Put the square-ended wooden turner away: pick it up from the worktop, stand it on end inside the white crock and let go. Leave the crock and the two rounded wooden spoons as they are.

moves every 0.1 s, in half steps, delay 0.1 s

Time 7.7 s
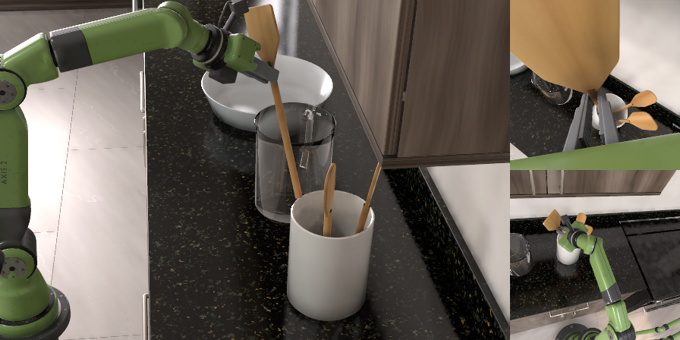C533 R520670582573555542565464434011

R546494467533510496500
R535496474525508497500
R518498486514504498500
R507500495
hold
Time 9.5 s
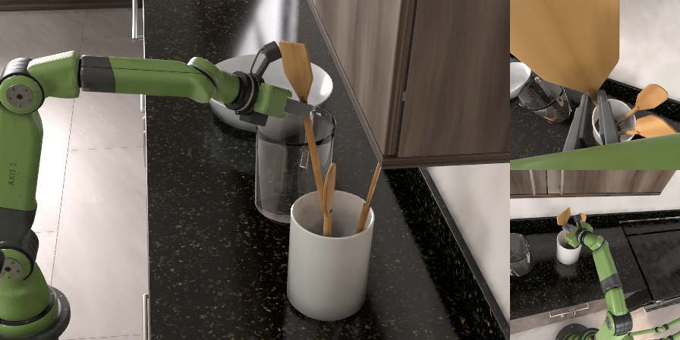C533 R533684577575548546561478424011

R515608506497502508500
R509608505497502508500
R506608505
R502602504497502506500
R500582502
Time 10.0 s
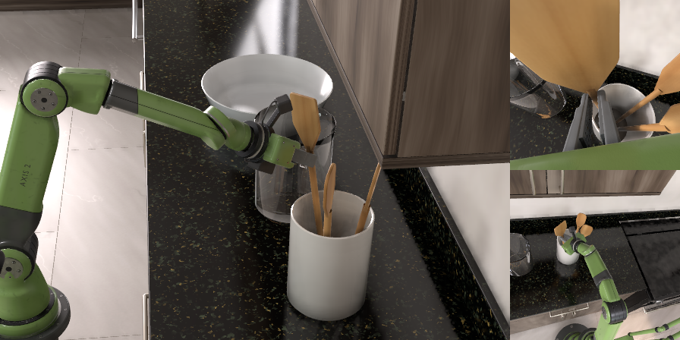C533 R536711578573553543560479423011

R498560504
R498538502
R498522502
R500510500
R500504500
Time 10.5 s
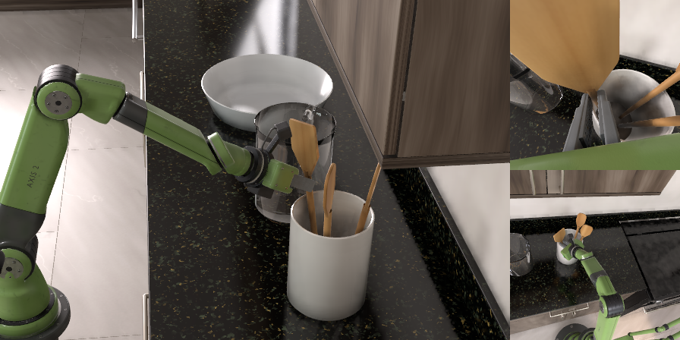C533 R536723579572554542560480423011

hold
hold
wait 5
R502498500500500500521
hold
R500500500
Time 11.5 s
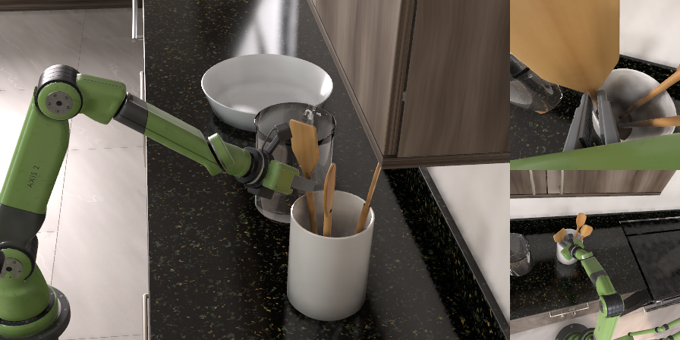C533 R536723579572555542560480423013

hold
hold
hold
R489496491500500500540
R468490476500500500540
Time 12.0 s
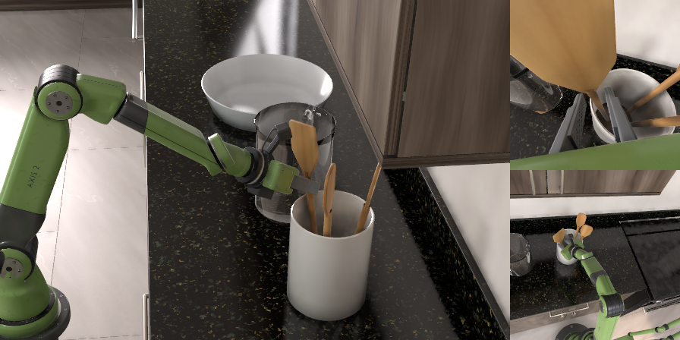C533 R536723579572555542560480423035

R444480457500500500540
R424468445500500500540
R414456440500500500537
R410450439
R416450442500500502500
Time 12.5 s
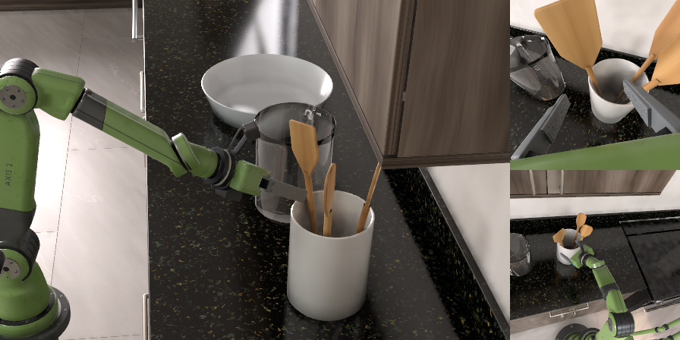C533 R518714566573554542560479423104

R427454451
R448466466
R474484483
hold
hold
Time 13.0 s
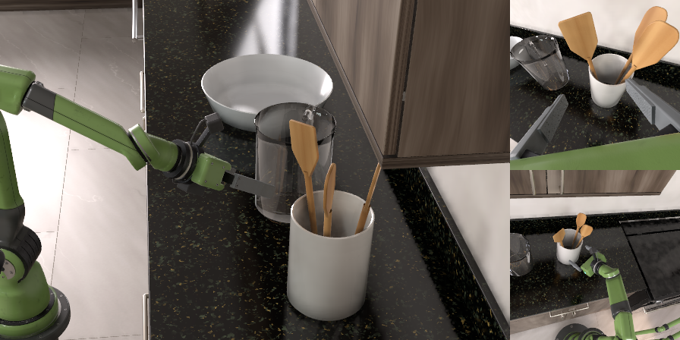C533 R507707559572555542560480423104

hold
R500500500
hold
hold
hold
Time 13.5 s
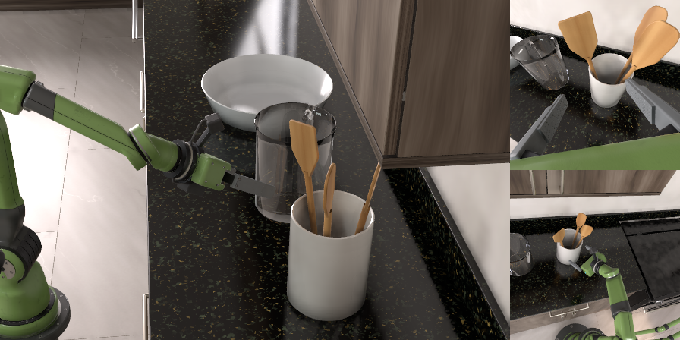C533 R507707559572555542560480423104

hold
hold
hold
hold
hold
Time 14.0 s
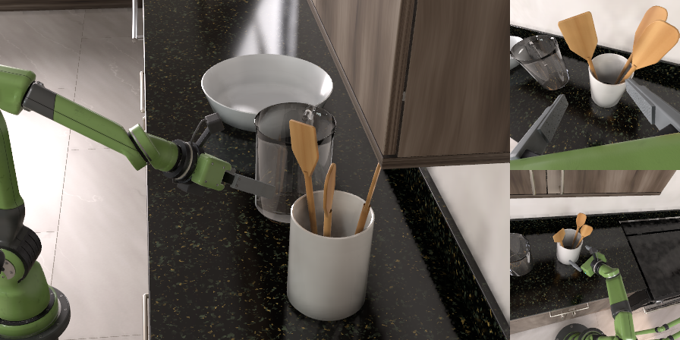C533 R507707559572555542560480423104

done
